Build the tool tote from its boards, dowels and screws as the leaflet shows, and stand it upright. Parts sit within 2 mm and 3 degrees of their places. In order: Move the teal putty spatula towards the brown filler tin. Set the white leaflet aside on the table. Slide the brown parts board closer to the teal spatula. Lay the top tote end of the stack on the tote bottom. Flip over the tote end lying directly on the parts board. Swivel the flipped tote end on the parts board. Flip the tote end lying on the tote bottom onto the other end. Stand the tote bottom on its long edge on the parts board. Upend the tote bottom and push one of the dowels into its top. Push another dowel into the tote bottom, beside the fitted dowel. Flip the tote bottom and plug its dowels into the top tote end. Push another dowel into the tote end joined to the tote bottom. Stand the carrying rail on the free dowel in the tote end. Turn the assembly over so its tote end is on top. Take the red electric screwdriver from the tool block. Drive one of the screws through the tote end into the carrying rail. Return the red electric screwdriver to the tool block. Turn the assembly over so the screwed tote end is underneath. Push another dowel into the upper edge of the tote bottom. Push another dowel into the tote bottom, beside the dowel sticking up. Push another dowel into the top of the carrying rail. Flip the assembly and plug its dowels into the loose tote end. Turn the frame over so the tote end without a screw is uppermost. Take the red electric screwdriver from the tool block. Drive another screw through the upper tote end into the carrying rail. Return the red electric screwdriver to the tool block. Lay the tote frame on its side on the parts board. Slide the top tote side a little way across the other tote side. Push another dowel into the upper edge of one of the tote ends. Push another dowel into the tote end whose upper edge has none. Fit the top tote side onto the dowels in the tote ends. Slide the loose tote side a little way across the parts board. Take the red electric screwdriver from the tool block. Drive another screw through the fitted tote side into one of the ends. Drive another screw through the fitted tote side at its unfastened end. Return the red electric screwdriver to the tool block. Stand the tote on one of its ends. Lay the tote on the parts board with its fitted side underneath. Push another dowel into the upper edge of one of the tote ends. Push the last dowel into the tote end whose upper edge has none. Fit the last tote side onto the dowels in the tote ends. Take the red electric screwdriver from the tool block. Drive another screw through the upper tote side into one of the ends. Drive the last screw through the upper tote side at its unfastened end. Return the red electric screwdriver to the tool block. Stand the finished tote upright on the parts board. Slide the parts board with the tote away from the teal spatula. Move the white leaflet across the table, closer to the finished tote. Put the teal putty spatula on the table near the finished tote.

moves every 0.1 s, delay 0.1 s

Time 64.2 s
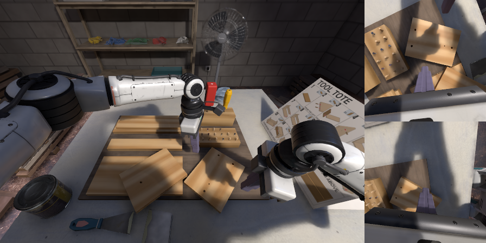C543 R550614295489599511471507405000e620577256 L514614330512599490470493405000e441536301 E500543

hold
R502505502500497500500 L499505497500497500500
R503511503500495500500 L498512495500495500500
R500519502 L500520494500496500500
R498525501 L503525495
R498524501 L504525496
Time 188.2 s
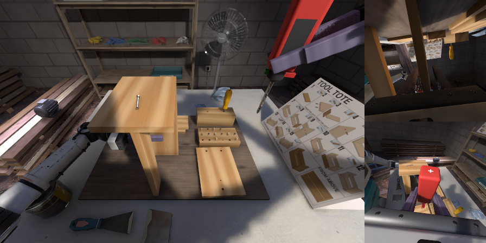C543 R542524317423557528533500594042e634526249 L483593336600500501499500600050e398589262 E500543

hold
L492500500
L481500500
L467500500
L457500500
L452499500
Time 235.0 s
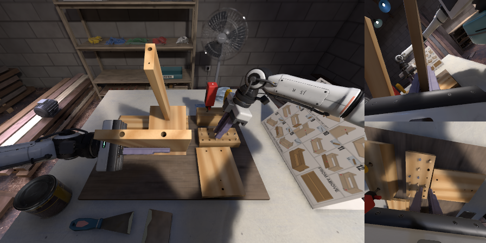C543 R537612348469595500501500400018e604542289 L492575306600500500500547412015e373547259 E500543

L504503487471500500500
L503505489475500499500
L502511491484500499500
L501515495492500500500e504504505
L501515498497500500500e503503505
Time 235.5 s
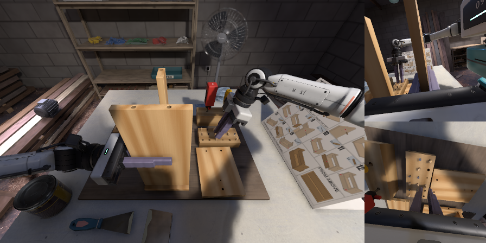C543 R537611348469595500501500400018e604542289 L494579300600499500500500400015e372547259 E500543

R500500500 L500511499
L500508499503500501500
L500507500501500500500
hold
hold
hold
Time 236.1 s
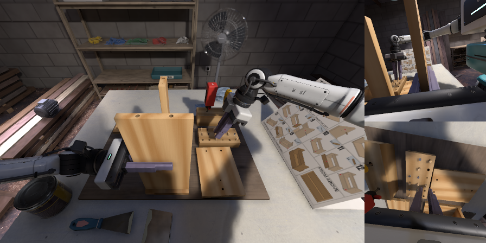C543 R537612348469595500501500400018e603542289 L494584299600500500500500400015e373548260 E500543

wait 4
R500503500
R500507500
R499512500
R499514501
R500513501
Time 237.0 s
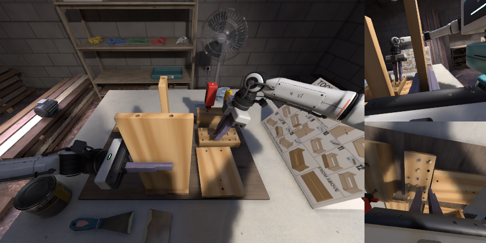C543 R537615348469595500501500400018e603543289 L494584299600500500500500400015e373548260 E500543

R500509500
R500504500
R500502500500501500500
R500501501500501500482
hold
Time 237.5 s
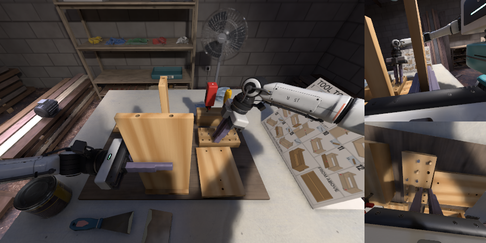C543 R537619348469595500500500400018e603545289 L494584299600500500500500400015e373548260 E500543

R500500500
hold
hold
hold
R500499500
R500496500
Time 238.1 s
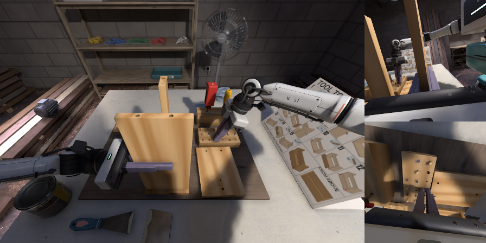C543 R537619348469595500500500400006e603545289 L494584299600500500500500400015e373548260 E500543

R500493501
R500490501
R500488500
R500491500
hold
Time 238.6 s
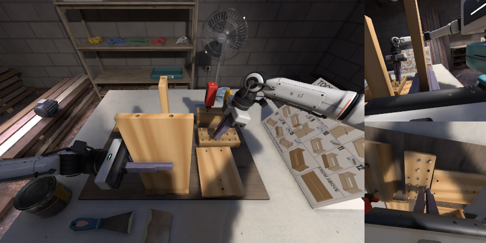C543 R537614348469595500500500400006e603543289 L494584299600500500500500400015e373549260 E500543

hold
hold
R500497500
R500493500
R499485499500499501500
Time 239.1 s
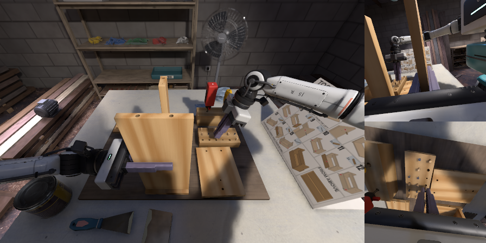C543 R537612348469595500500500400006e603543289 L494584299600500500500500400015e373549260 E500543

R496478497 L499504501
R490470493500498502500
R483463489499496504500
R477456485499494506500
R471451481499493507500
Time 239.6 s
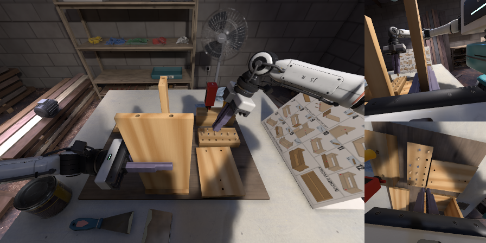C543 R531596344465594498505500400006e604538289 L494584299600500500500500400015e373549260 E500543

R470449479500493507500e497481501
R469449479500493508500
R469449479499493508500
R470449479499493507500
R469450478500493506500
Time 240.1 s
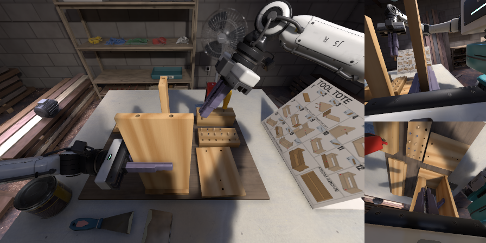C543 R515568333453588493518502402006e602528289 L494584299600500500500500400015e373549260 E500543

R468453476500492504500
R467457473500492501500
R467461471501491497500
R467464468502490494500
R466467466502490492500
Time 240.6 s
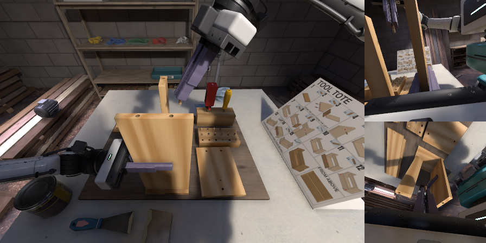C543 R497543318454588486533503406006e590516293 L494584299600500500500500400015e373549260 E500543

R466470466502490491500
R468474467502491491500
R475484473502493492500
R482495481502495494500
R490506491501497497500
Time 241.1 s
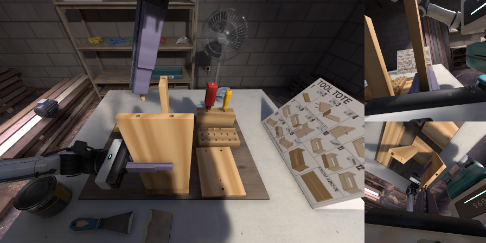C543 R481530300471595484549500413006e567500292 L494584299600499500500500400015e373549261 E500543

R495513497
R499513499
R500509500
hold
R500501501
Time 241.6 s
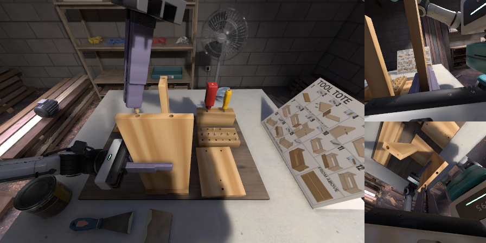C543 R479535298473595484550500413006e564501292 L494584299600499500500500400015e373549260 E500543

hold
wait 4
R500501500
R499502501
R499504501
R499506500
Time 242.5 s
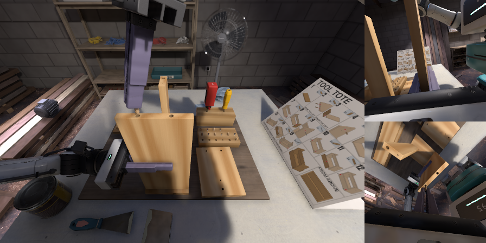C543 R479536299473595484550500413006e564501292 L494584299600499500500500400015e373549260 E500543

R500507500
R500507500
R500506501
R500505501
hold
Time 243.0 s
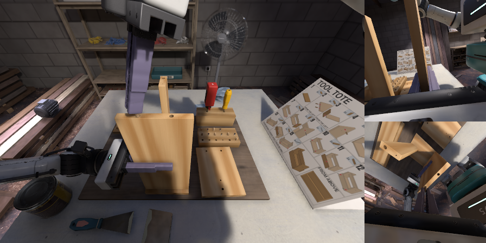C543 R478539299472595484550500413006e565502293 L494584299600499500500500400015e373549260 E500543

R500504500
hold
hold
R501501501500499499516
R500500500
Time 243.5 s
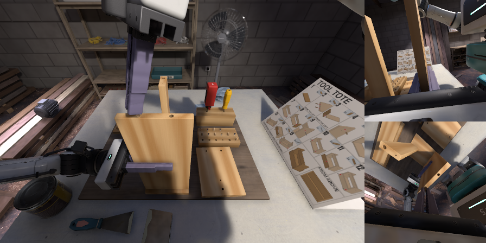C543 R478539299473595484550500413006e565502293 L494584299600500500500500400015e373549261 E500543

R500499500
hold
R500499500502496501500
R500498500504491501500
R501497501507484501500
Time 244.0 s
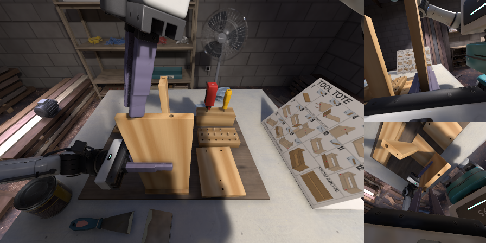C543 R479539299473595485555502416022e565502293 L494584299600499500500500400015e373549260 E500543

R501496501510477501500
R502496500511474501500
R502496500511474502500
R501495500511474502500
R502495501511473502500
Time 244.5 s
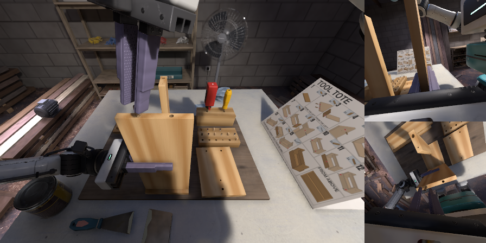C543 R479536299476597492585517450022e563502293 L494584299600499500500500400015e373549260 E500543

R504497501511473502500
R508500501511475501500
R509504501509480501500
R508507501506486501500
R505508501502493501500
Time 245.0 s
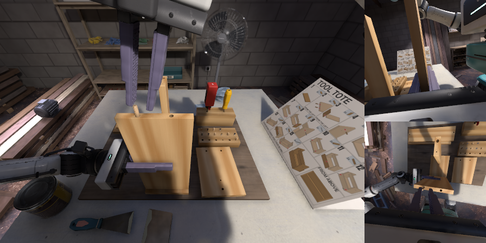C543 R483536299475597500597525496022e566504294 L494584299600499500500500400015e373549261 E500543

R501508500500498500500
R500508500
R500511500
R500513501
R499514501
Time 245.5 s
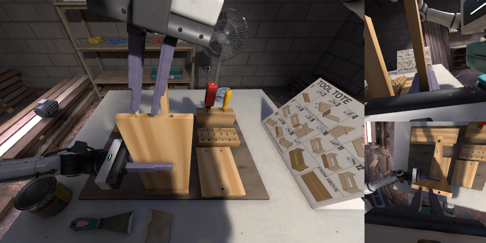C543 R484539299473596500596527500022e569506295 L494584300600499500500500400015e373549261 E500543

R499514501
R499514500
R499515500
R498515500
R498516500
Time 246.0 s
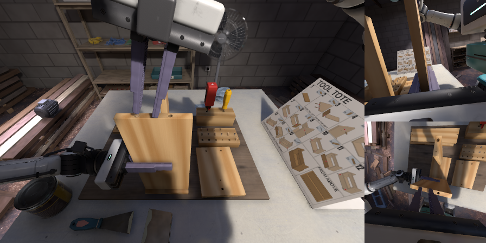C543 R484540299472596501596528500022e570507295 L494584300600499500500500400015e373549261 E500543

R498518501
R498518501
R498518501
R498520501
hold
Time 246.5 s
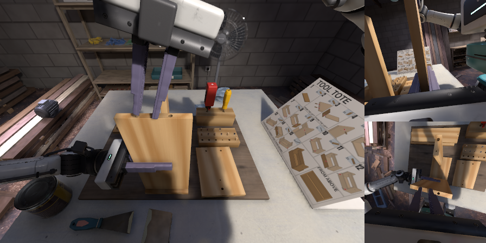C542 R484541300472596501596528500022e571508296 L494584300600499500500500400015e373549261 E500543

R498519500
R498516501
R498511501
R498506500
R497504500
